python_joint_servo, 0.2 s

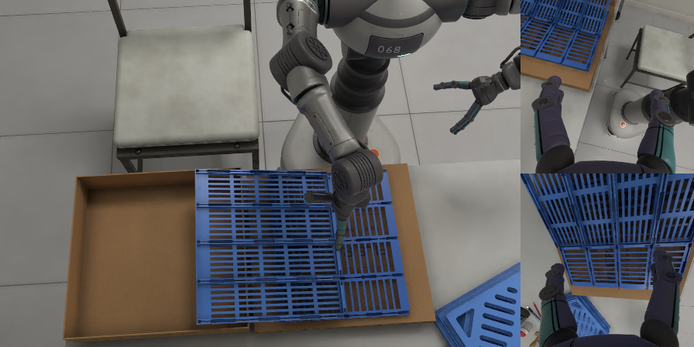R joints 119 12 48 47 125 80 25, 477 -162 182, 16 -9 -98, -99 1 -16, 83, tips 0 -50 96, 8 49 97, -8 49 97. L joints 125 69 69 133 128 44 -116, 260 87 197, 11 -76 -64, -98 -18 4, 83, tips 0 50 96, 8 -49 97, -8 -49 97. Torso joints 204. Camera 737 -312 1087, -37 2 -93, 6 100 0
right.servo_j([2.073, 0.209, 0.835, 0.821, 2.188, 1.402, 0.434])
right.gripper.move(0.083)
right.move_thumb(0.000, -0.050, 0.096)
right.move_index(0.008, 0.049, 0.097)
right.move_middle(-0.008, 0.049, 0.097)
left.servo_j([2.174, 1.210, 1.198, 2.327, 2.233, 0.770, -2.030])
left.gripper.move(0.083)
left.move_thumb(0.000, 0.050, 0.096)
left.move_index(0.008, -0.049, 0.097)
left.move_middle(-0.008, -0.049, 0.097)
torso.move(0.204)

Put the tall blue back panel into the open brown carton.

right.servo_j([2.055, 0.219, 0.828, 0.860, 2.176, 1.360, 0.458])
right.gripper.move(0.082)
right.move_thumb(0.000, -0.046, 0.096)
right.move_index(0.008, 0.045, 0.097)
right.move_middle(-0.008, 0.045, 0.097)
